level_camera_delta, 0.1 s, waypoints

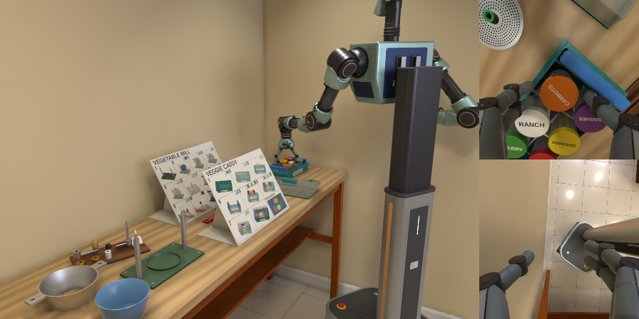R 888 503 1874, 24 95 -21, -44 -8 -89, 68, tips 0 -43 146, 12 42 146, -12 42 147. L 250 579 2056, 2 100 -3, -100 2 3, 69, tips 0 44 145, 12 -42 146, -12 -42 146. Base. Camera 1520, -1 26 97, 100 3 0

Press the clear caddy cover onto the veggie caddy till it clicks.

R500500500501500500501t500500499i500499500m500499500 L500479500t500500500i500500500m500500500 B500500500
